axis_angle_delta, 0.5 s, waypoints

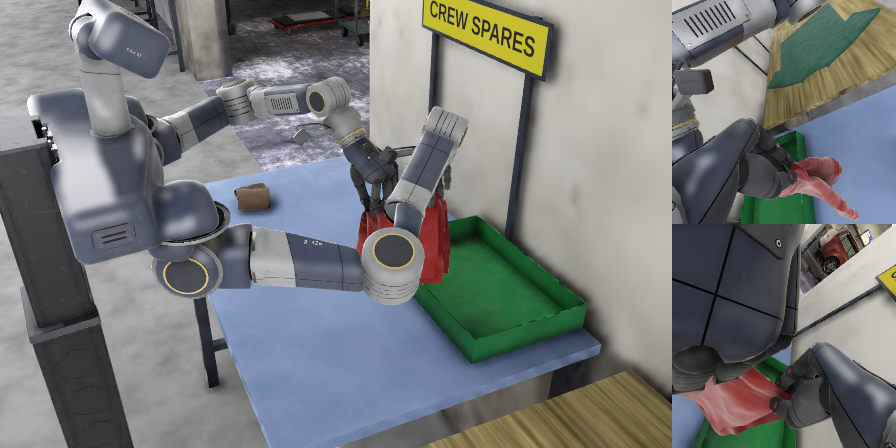R 615 -76 1082, 17 0 -98, 29 95 5, 0, tips 17 32 124, 23 46 124, 4 47 126, -12 47 122, -28 49 109. L 483 -73 1091, 10 -1 -99, -25 97 -3, 0, tips 17 -36 125, 21 -51 126, 4 -49 127, -13 -48 122, -28 -49 109. Base. Camera -90 -1037 1724, 39 77 -51, 88 -47 -2

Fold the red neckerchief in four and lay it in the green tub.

right position: -0.2 0.2 0.1; rotation: -0.96 -0.27 0.13 0.1; thumb: 0.0 1.7 -0.6; index: -0.4 -0.8 -0.4; middle: 0.1 -0.5 -0.3; ring: 0.0 0.0 0.0; little: 0.0 0.0 0.0
left position: -0.2 0.2 0.1; rotation: -0.96 0.28 0.09 0.1; thumb: 0.1 -2.0 -0.7; index: -0.1 1.3 -0.5; middle: 0.1 0.8 -0.4; ring: 0.0 0.0 0.0; little: 0.0 0.0 0.0
base: 6.2 2.0 4.0
